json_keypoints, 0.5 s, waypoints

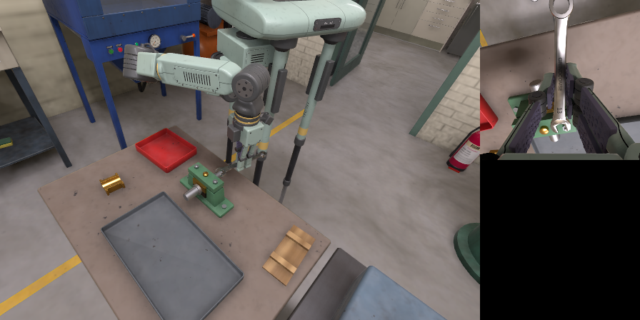R 381 378 118, 0 0 -100, -6 100 0, 12. Base. Camera 688 808 620, -42 -60 -69, -86 50 8
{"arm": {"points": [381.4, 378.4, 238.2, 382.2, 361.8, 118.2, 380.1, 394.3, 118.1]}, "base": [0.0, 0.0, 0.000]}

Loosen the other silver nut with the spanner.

{"arm": {"points": [383.0, 386.7, 221.1, 382.7, 376.6, 101.1, 382.2, 396.7, 101.1]}, "base": [-0.1, 0.0, 0.000]}
